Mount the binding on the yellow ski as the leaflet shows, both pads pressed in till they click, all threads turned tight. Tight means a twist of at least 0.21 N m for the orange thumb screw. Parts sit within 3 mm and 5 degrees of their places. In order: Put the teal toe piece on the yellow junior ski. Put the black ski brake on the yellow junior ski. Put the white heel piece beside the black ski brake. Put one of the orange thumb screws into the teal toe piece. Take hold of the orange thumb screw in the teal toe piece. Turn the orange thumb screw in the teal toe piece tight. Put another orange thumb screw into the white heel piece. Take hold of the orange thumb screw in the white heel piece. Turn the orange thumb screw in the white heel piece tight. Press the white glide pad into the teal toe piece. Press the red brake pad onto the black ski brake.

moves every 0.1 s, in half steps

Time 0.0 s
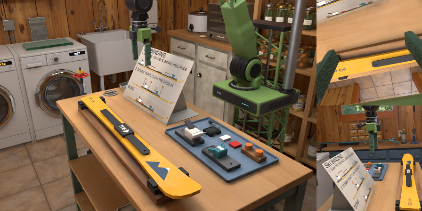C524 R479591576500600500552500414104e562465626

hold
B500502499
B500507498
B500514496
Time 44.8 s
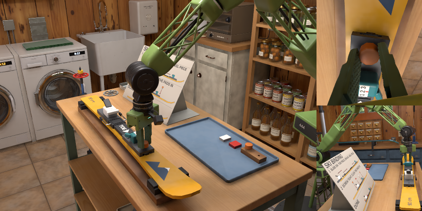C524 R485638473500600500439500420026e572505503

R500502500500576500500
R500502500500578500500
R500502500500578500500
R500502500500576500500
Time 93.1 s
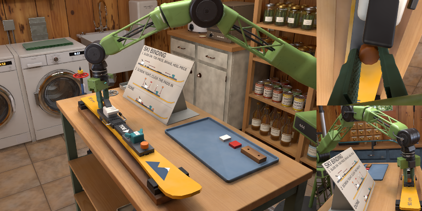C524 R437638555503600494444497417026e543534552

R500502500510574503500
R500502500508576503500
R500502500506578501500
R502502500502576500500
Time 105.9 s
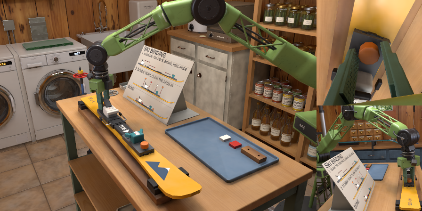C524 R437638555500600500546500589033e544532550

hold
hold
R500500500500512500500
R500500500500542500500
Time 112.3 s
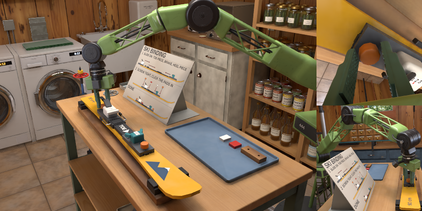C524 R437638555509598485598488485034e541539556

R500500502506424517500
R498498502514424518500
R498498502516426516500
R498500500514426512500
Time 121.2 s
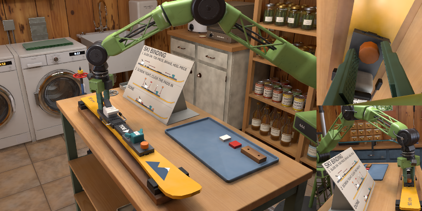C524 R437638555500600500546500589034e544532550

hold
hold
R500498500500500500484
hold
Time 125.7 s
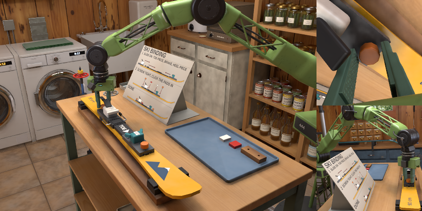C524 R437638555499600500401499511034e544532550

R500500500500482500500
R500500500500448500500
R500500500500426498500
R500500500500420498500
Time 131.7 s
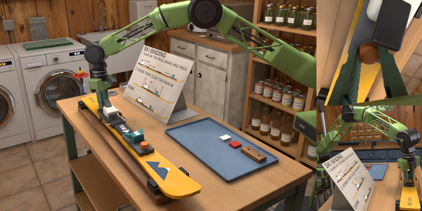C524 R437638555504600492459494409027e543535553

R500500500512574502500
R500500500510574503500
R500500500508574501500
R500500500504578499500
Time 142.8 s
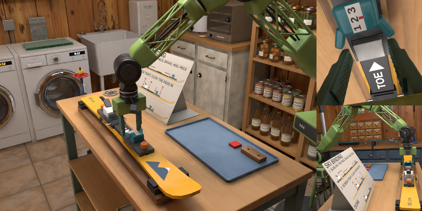C524 R471636496500600500413500451053e565508516

R512458502
R535454506
R563462506
R588480507
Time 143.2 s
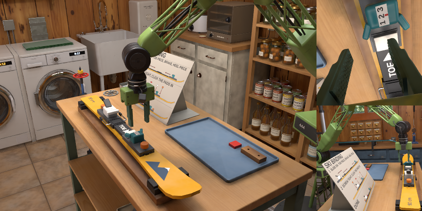C524 R481628497499600500413499451053e573500518

R602496507
R608504506
R608510506
R606514506
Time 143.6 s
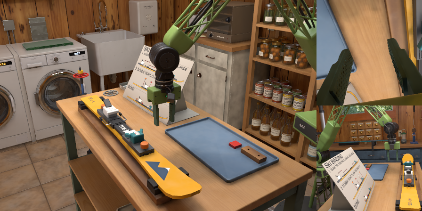C524 R505629499499600500413499451053e586489518

R606518508
R606522506
R606524506
R604526507
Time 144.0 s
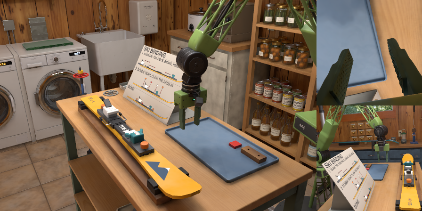C524 R525634500499600500413499451053e597481519

R604526507
R603528505
R601532505
R601536505
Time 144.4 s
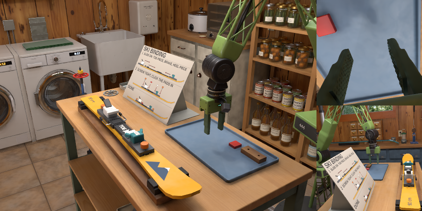C524 R550641502499600500413499451053e604477518

R596538506
R587536505
R567534503
R545528502
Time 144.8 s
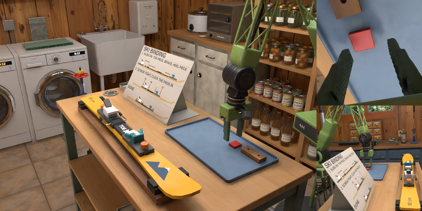C524 R567649503499600500413499451053e605477515

R522518501
R508508501
hold
hold
hold
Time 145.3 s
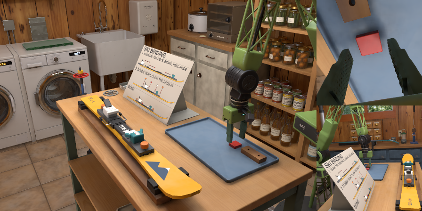C524 R569651503500600500413500451053e604477514

R500514500500500500494
R500526500
R498530498
R500524500
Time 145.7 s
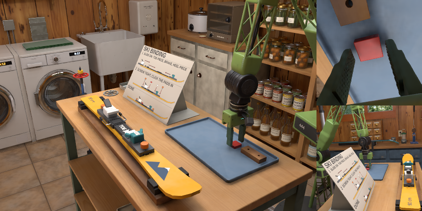C524 R569655503500600500413500451047e600481513

R502514500
hold
hold
hold
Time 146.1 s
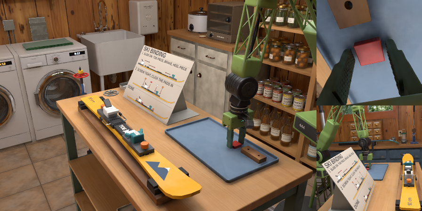C524 R569657503500600500413500451047e598482512

R500500500500500500460
R500500500500500500460
R500500500500500500460
R500500500500500500461
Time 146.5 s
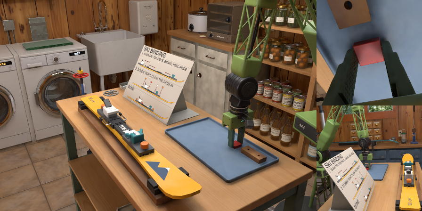C524 R569657503500600500413500451035e598482512

hold
hold
R498496500
R492482501
R482466504
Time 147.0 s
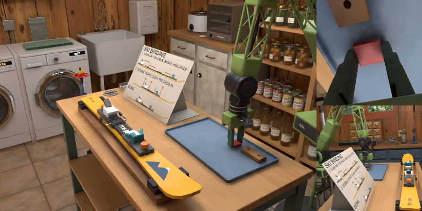C524 R569656503500600500413500451035e599481513

R457458510
R429456513
R410464518
R400472521
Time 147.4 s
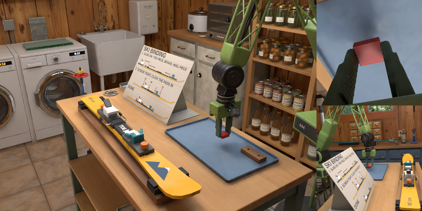C524 R555646506500600500413500451035e602478519

R396478522
R396480522
R396482520
R396486520
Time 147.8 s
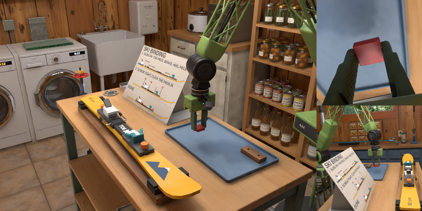C524 R535642510500600500413500451035e595482523

R396486522
R396484522
R396486520
R396488520
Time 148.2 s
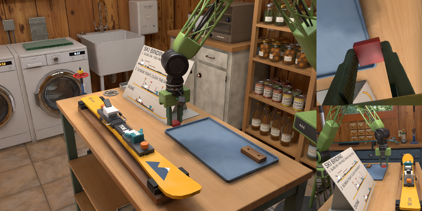C524 R509638515500600500413500451035e585488527

R396488522500498500500
R396488522
R396488522500500502500
R396490520
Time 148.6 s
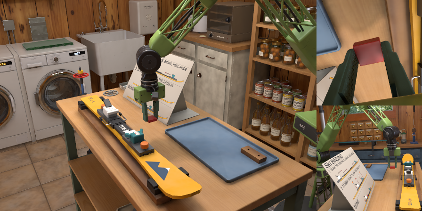C524 R489636519501600500413500450035e574498530

R394492520
R396496520
R404502519
R415508517
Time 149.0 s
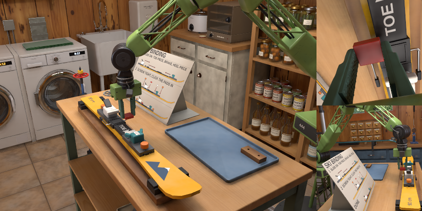C524 R466634523500600500413500450035e561510532

R439514512
R463516507
R482508502
hold
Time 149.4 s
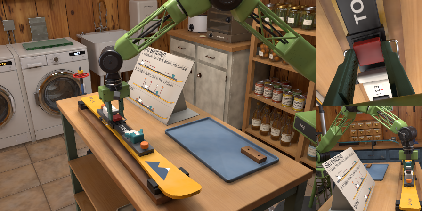C524 R454637525500600500413500450035e555517533

R502500502
hold
hold
hold
R500504500
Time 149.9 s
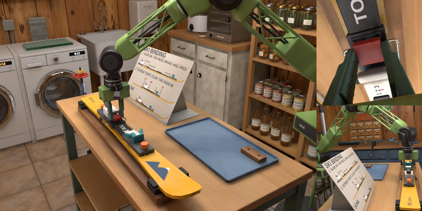C524 R454637526500600500413500450035e555517533

R500508500
R500512500
R500512500
R500512500
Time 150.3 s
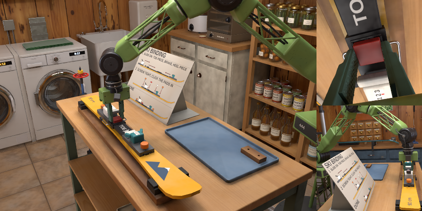C524 R454639526500600500413500450035e554518533

R500514500
R500518500
R500522500
R500522500
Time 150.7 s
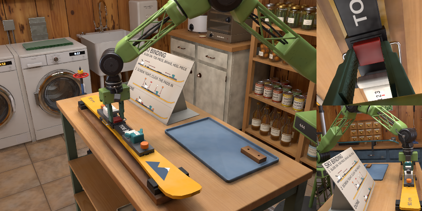C524 R454639526500600500413500450035e554518533

hold
R500516500
R500508500
R500502500
R500496500
R500494500
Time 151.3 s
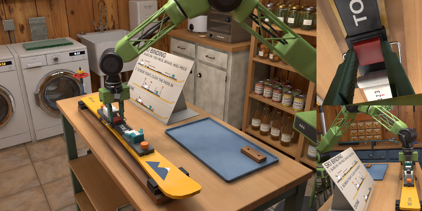C524 R454639526500600500413500450035e554518533

hold
hold
R500496500500500500514
hold
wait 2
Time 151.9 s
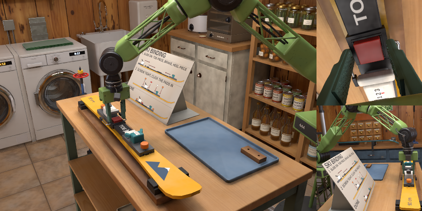C524 R454638526500600500413500450049e555518533

R500494500
R500480500
R500464500
R500454500
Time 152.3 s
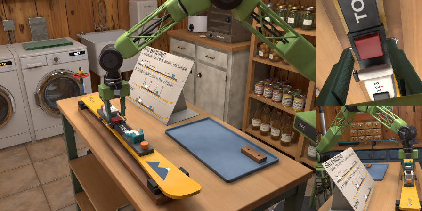C524 R454635526500600500413500450049e556516533

R500440500
R500426500
R500422500
R500424500
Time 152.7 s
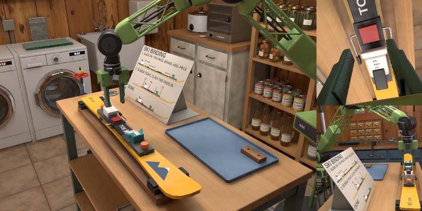C524 R454621526500600500413500450049e561510533

R500438500
R500456500
R500476500
R500490500
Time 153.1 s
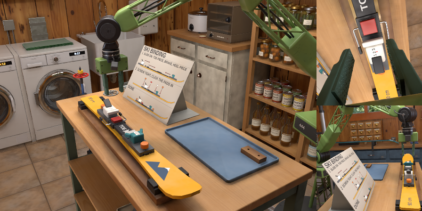C524 R454609526500600500413500450049e563507534

hold
hold
hold
hold
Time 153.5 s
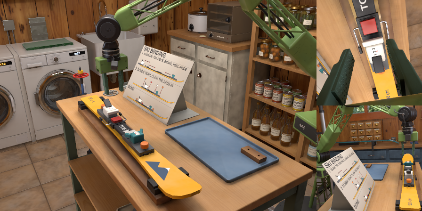C524 R454608526500600500413500450049e563507534

R500500500
hold
hold
hold
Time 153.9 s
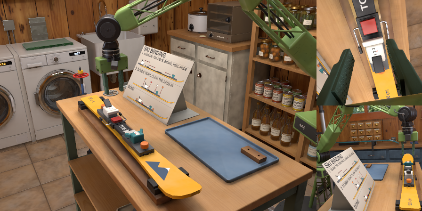C524 R454608526500600500413500450049e563507534

hold
hold
hold
hold
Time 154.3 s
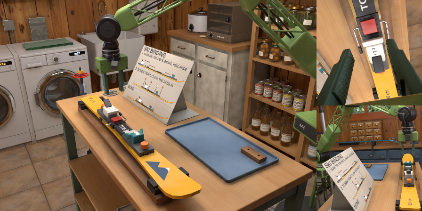C524 R454608526500600500413500450049e563507534

done
